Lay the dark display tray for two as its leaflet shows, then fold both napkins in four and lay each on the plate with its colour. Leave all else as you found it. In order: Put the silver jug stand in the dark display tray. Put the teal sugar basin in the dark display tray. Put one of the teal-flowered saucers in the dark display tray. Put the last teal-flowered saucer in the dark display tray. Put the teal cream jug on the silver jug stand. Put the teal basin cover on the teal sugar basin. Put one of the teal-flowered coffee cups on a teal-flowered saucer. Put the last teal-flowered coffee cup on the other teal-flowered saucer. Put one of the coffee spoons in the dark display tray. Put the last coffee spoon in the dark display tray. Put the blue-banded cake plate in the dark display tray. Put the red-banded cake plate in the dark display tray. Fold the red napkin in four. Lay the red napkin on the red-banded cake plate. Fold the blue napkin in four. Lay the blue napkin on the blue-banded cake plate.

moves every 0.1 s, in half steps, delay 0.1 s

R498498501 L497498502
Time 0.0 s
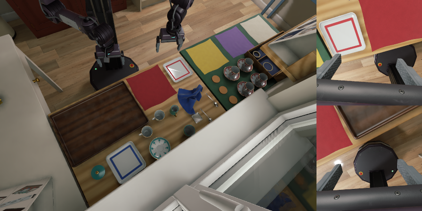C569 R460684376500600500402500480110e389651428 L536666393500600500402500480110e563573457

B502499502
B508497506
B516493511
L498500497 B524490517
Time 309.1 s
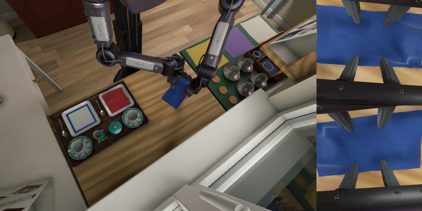C569 R555714365516598488441500419043e462648365 L571714353484598511559500581043e589598403

R499498503e531468443
Re533464442
Re534458441
Re538454444
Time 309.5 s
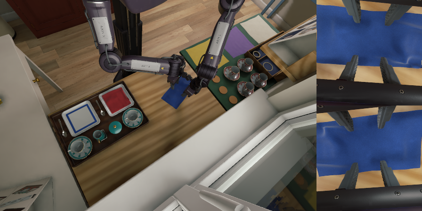C569 R555714365516598488441500419043e468641353 L571714353484598511559500581043e589597403

Re539450448
Re541446452
Re544442457
Re547440462
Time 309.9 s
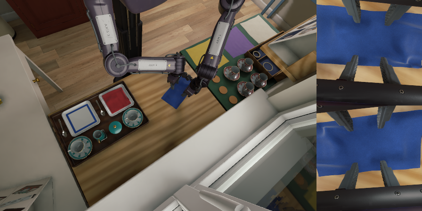C569 R555714365516598488441500419043e476630341 L571714353484598511559500581043e589597403

R499498503e548438468
Re550436474
Re543444483
R498498501
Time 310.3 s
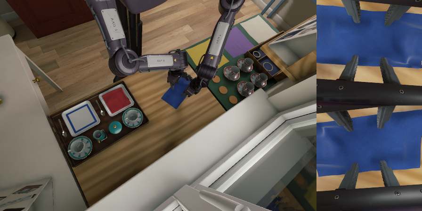C569 R555715365516598488441500419043e486617334 L571714353484598511559500581043e589597403

hold
hold
hold
R498504501 L499504503
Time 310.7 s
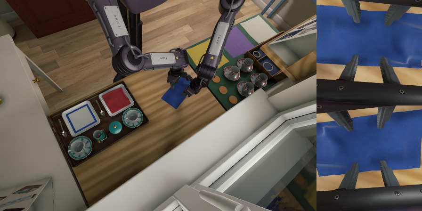C569 R555714365516598489441500419043e489613333 L571714353484598511559500581043e589597403

R498508501 L499508503
R499510503 L498510501
R499510503 L498510501
R499512503 L498510504e491520501
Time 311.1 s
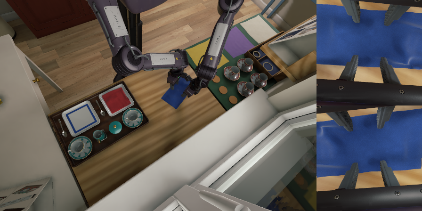C569 R555716365516598489441500419043e489614333 L571716353484598511559500581043e588599403

R498512501e507498503 L499510503e489522502
R498510501 L501510502e488520503
R501510502 L498510504
R499510503 L498510504
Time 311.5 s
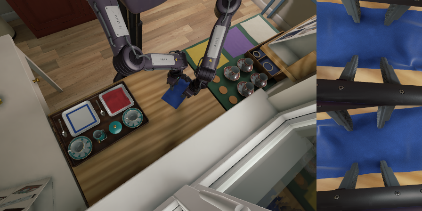C569 R555719365516598489441500419043e490614334 L571719353484598511559500581043e587602404

R498508501 L499508503
R498504501 L499504503
hold
hold
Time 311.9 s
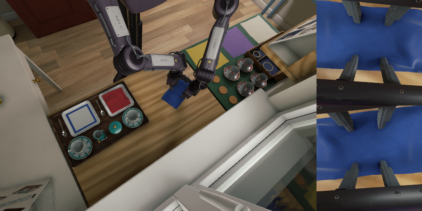C569 R555721365516598489441500419043e490615335 L571721353484598511559500581043e586604404

hold
R498500501500500500496 L499500503500500500496
hold
hold
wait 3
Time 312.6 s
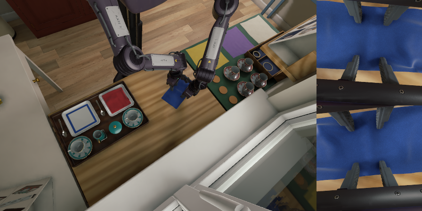C569 R555721365516598489441500419039e490615335 L571721353484598511559500581039e585604404

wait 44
R499502503500500500495 L499500503500500500495
hold
hold
hold
hold
hold
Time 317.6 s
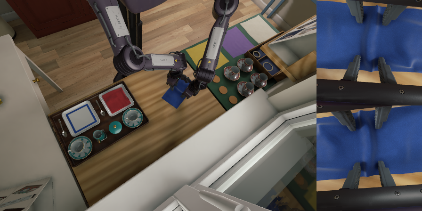C569 R555721365516598489441500419034e490615335 L571721353484598511559500581035e585604404

R498500501500500500496 L499500503500500500496
hold
L499500503499500498497
hold
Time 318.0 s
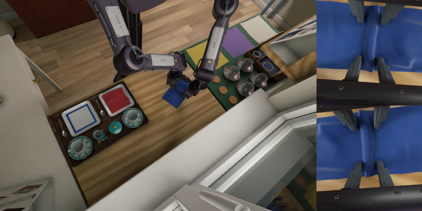C569 R555721365516598489441500419030e490615335 L571721353484598511559500581028e585604404

L499500503500500500500
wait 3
L499500503500500500503
hold
hold
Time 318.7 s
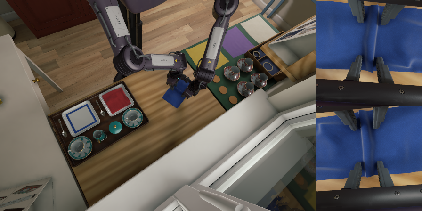C569 R555721365516598489441500419030e490615335 L571721353484598511559500581028e585604404

hold
L498500504500500500497
hold
hold
hold
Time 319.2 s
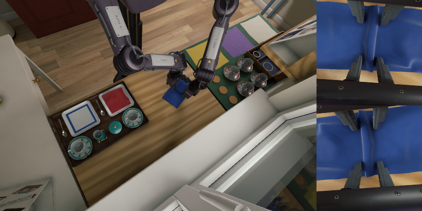C569 R555721365516598489441500419030e490615335 L571721353484598511559500581028e586604404

hold
hold
hold
L499500503500500500503
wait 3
L498500501500500500497
hold
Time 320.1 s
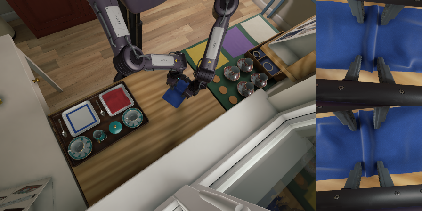C569 R555721365516598489441500419030e490615335 L571721353484598511559500581031e585604404

hold
L499500503500500500509
hold
hold
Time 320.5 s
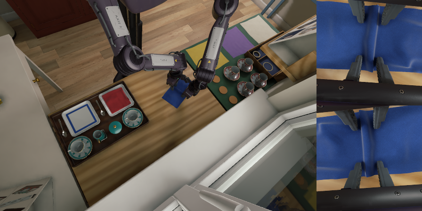C569 R555721365516598489441500419030e490615335 L571721353484598511559500581028e585604403

hold
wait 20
R498502501500500500496 L499500503500498500496
hold
hold
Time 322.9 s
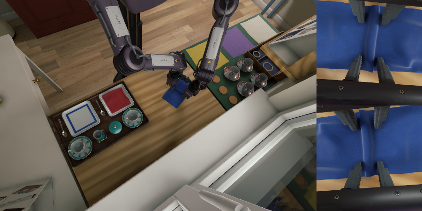C569 R555721365516598489441500419030e490615335 L571721353484598511559500581030e585604403

hold
hold
R499500503500500500497
hold
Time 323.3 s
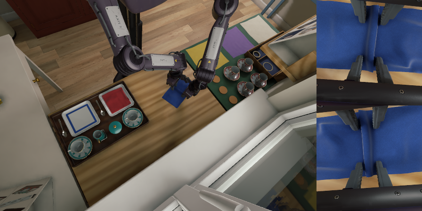C569 R555721365516598489441500419023e490615335 L571721353484598511559500581026e585604403

hold
R500500500500500500497 L499500503500500500496
hold
hold
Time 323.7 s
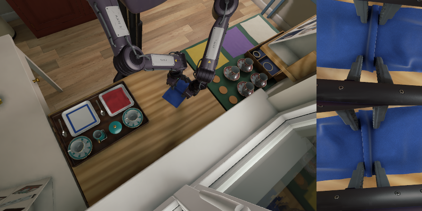C569 R555721365515598489441500419020e490615335 L571721353484598511559500581026e585604403

hold
hold
L498500504499500498497
hold
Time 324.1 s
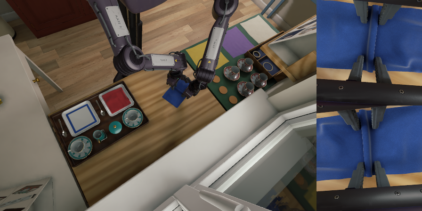C569 R555721365515598489441500419020e490615335 L571721353484598511559500581019e585604403

L500500504500500500500
hold
R498500501500500500497 L499500503500500500497
L499500503500500500496
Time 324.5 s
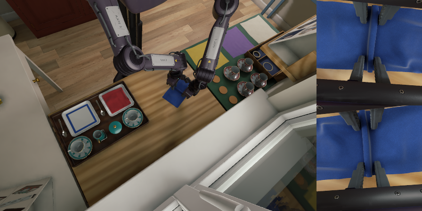C569 R555721365515598489441500419020e490615335 L571721353485598511559500581016e586604404

hold
hold
R499500503500500500497
hold
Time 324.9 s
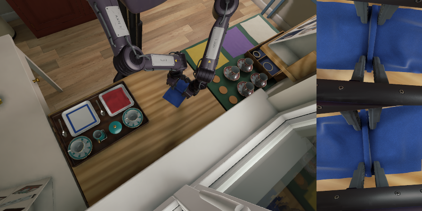C569 R555721365515598489441500419015e490615335 L571721353484598511559500581015e586604404

R499502503500500500497 L499500503500500500497
hold
hold
hold
R498500501500500500497 L499500503500500500497
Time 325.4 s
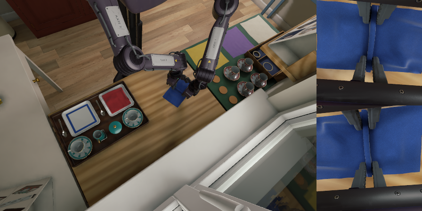C569 R555721365515598489441500419012e490615335 L571721353484598511559500581012e585604404

hold
hold
hold
R500500500500500500497 L499500503500500500497
hold
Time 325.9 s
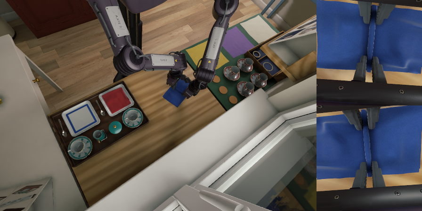C569 R555721365515598489441500419009e490615335 L571721353484598511559500581010e585604404

L499500503500500500497
hold
R498502501500500500495 L498500501500500500495
hold
hold
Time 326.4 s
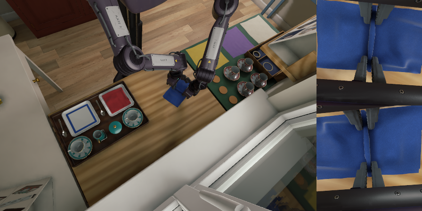C569 R555721365515598489441500419008e490615335 L571721353484598511559500581009e585604403

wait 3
R498500501 L499498503
R498498501
R498496501 L499496503
R499494503 L498494504
R499494503 L499492503
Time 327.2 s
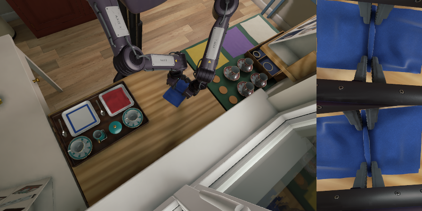C569 R555720365515598489441500419008e490615335 L571720353484598511559500581009e586604404

R499492503 L499492503
R498488501 L499488503
R498484501 L498484504
R498482501 L499480503
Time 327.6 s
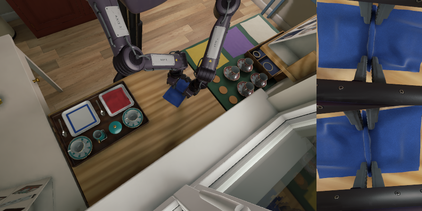C569 R555719365515598489441500419008e489615334 L571719353484598511559500581009e587603404

R498482501 L498480501
R498480501 L498480501
R498480501 L498480504
R499476503 L499476503
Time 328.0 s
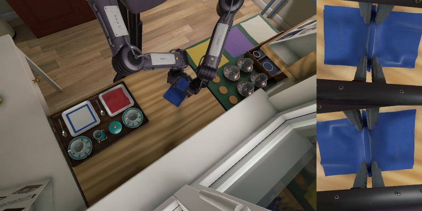C569 R555715365515598489441500419008e489613333 L571715353484598511559500581009e589600404

R501474502 L499472503
R500470500e505482492 L498470504
R498468501 L499468503
R497466502 L501464502
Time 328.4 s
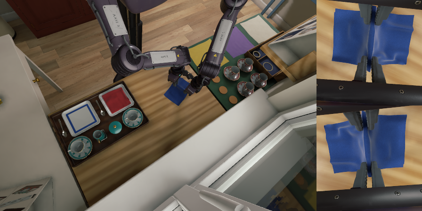C569 R555709365515598489441500419008e489611332 L571709353484598511559500581009e592596405

R499466503 L499464503
R498466501 L497464502
R498464501 L499466503
R499464503 L499466503
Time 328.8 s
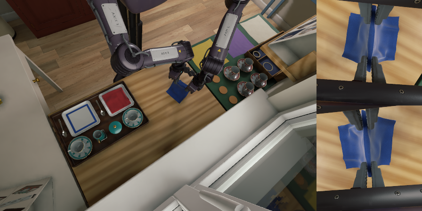C569 R555702365515598489441500419008e488608330 L571702353484598511559500581009e595591406

R499466503 L497466502
R498466501 L499464503
R498466501 L499466503
R499470503e503484493 L498470501
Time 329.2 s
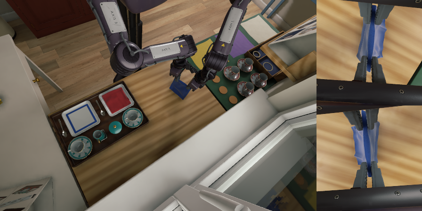C569 R555694365515598489441500419008e488605329 L571694353484598511559500581009e597587408

R498476501e504484495 L499476503
R498486501 L499486503
L498494501
hold
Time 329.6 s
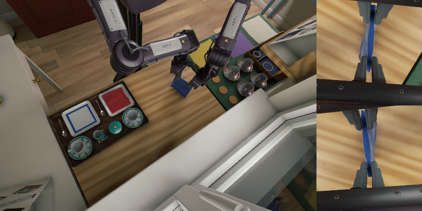C569 R555689365515598489441500419008e489602328 L571689353484598511559500581009e599584408

hold
hold
hold
hold
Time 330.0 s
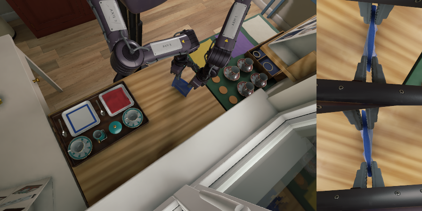C569 R555689365515598489441500419008e489602328 L571689353484598511559500581009e598584408

hold
L499498503
hold
hold
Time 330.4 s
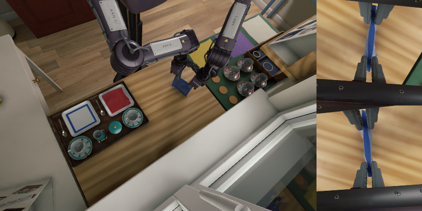C569 R555689365515598489441500419008e489602328 L571689353484598511559500581009e599584408

hold
hold
hold
hold
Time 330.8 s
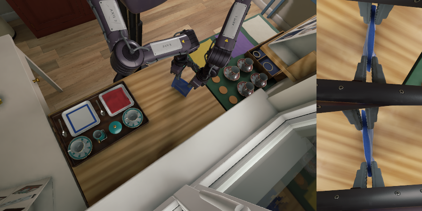C569 R555689365515598489441500419008e489602328 L571689353484598511559500581009e599584408

hold
hold
hold
hold
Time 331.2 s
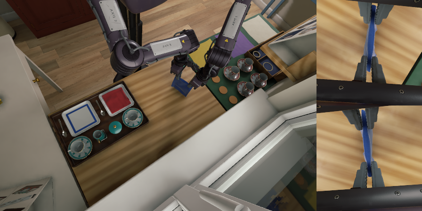C569 R555689365515598489441500419008e489602328 L571689353484598511559500581009e599584408

hold
hold
hold
hold
hold
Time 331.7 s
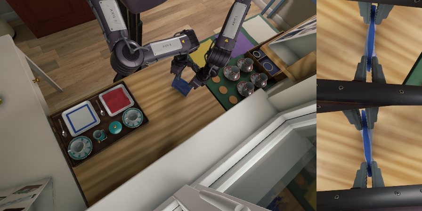C569 R555689365515598489441500419008e489602328 L571689353484598511559500581009e599584408

hold
hold
hold
hold
hold
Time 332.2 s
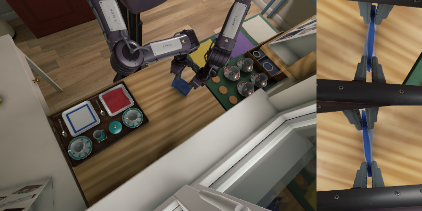C569 R555689365515598489441500419008e489602328 L571689353484598511559500581009e599584408

R496496500500492500500 L499496506500492500500
R492492498500484500500 L498492508500484500500
R489490497499478498500 L497490511500478500500
R488490496499474498500 L497490514500474500500
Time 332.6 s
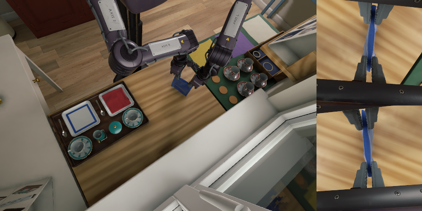C569 R554689364516598490448500415008e488602327 L571688354483598510552500585009e600584410

R490488495500472500500 L497488514500472500500
R490488495500472500500 L497488514500472500500
R488488496500472500500 L497488514500472500500
R490488495500470500500 L495488515500472500500
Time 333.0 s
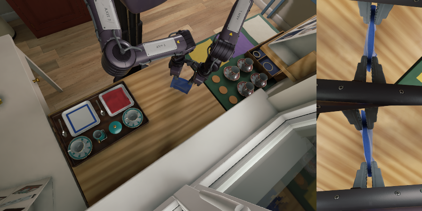C569 R552686363518598494467500406008e483599324 L570686357482598506533500594009e604585415

R491488494500472500500 L495488515500472500500
R491488496500472500500e484482489 L493490516500472500500
R491488496500472500500e488480491 L492488514500472500500
R491488494500472500500 L492488514500472500500
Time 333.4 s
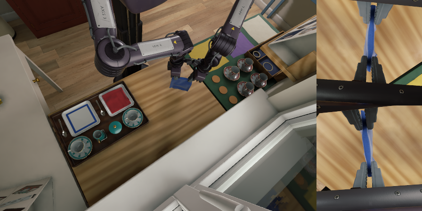C569 R550684361519598498488500401008e479596322 L569684359481598502512500599009e608586420

R491490494500472500500 L493488516500472500500
R494488494500470500500 L492488514500472500500
R494488494500470500500 L492488514500472500500
R494488494500472500500 L492488514500470500500e509496515
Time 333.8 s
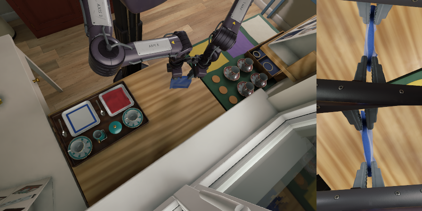C569 R549682360519598502511500401008e476593320 L568681362481598498490500599009e611587425

R494488494500472500500 L491488515500470500500e508496514
R494488494500472500500 L490488513500472500500e508504516
R494488494500472500500 L488488515500472500500
R495488496500472500500 L488490515500472500500
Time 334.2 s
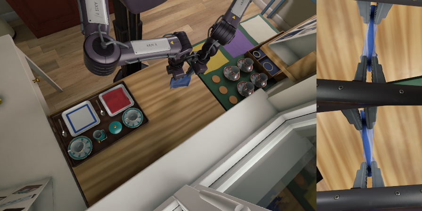C569 R548679358518598507532501405008e473590319 L566679365482598494468500595008e613587429

R497488495500472500500 L488490515500472500500
R497488495499472498500 L490488513500472500500
R497488495499472498500 L488488512500472500500
R498488497500472500500e506480499 L487488513500472500500
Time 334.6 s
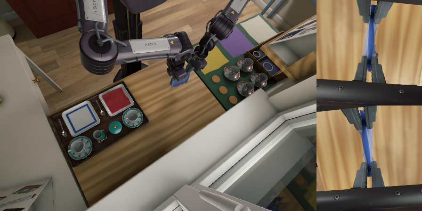C569 R547677357517598510552500414008e472588319 L564677368483598490448500586008e615588433

R500488496498472501500e509482499 L487488513500472500500
R498490497498470501500e507490500 L487488513500472500500
R498490497500470500500e507486500 L485488514500472500500
R498488497500472500500e507486500 L484488512500472500500
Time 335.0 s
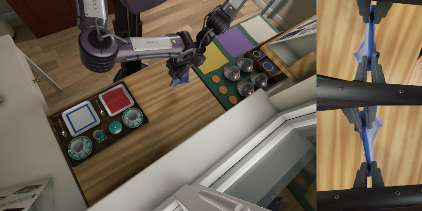C569 R547675356514598513570500428008e473585318 L561675370486598487431500572008e616589435

R501488497500474500500 L486488511500472500500
R499490498500474500500 L486490511500472500500
R499490498500476500500 L487492510500476500500
R499490498500482500500 L491492508500482500500
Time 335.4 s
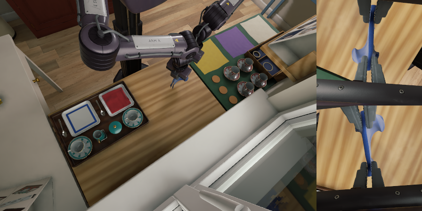C569 R547673355511598516583500444008e474582319 L558672372489598484417500556008e616589435

R500494500500490500500 L494494506
hold
hold
hold
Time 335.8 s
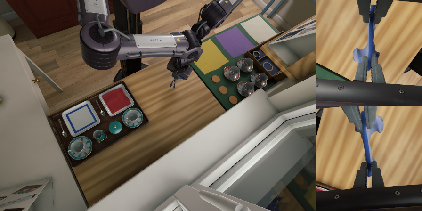C569 R548672355510598517586500450008e475581319 L557672373490598483414500551008e616590435

hold
hold
B500499499
B501494496
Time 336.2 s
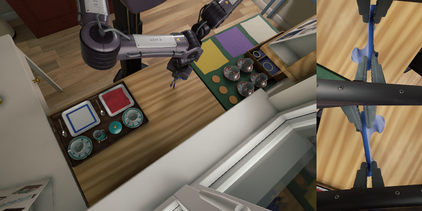C569 R548672355510598517586500450008e475581319 L557672372490598483414500551008e615590435

B501486492
B502478486
B503470481
R490500495 B504462476
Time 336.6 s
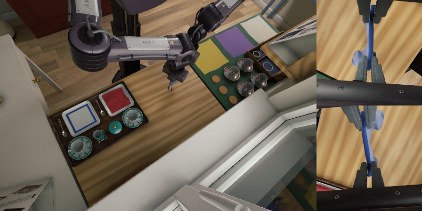C569 R540672349510598517585500447008e468581315 L551672366489598483416500554008e611590428

B504454471
B504449467
B504445465
B504441463
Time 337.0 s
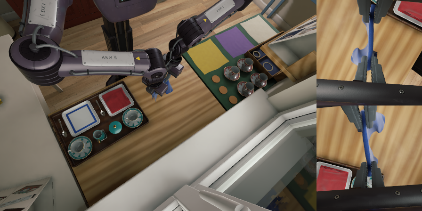C569 R516672330512598516579500439008e443581305 L528672346488598485421500561008e596590404

B504438461
B505437460
B505437459
B505438460
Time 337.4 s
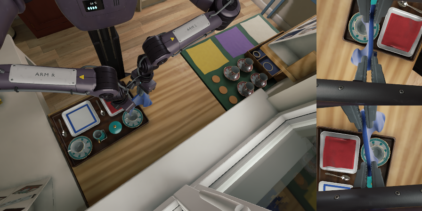C569 R482672310514598515572500430008e407581294 L496672325486598486429500570008e571590375

B504440462
B504443464
R500498504498500501500 B504448466
B504454470
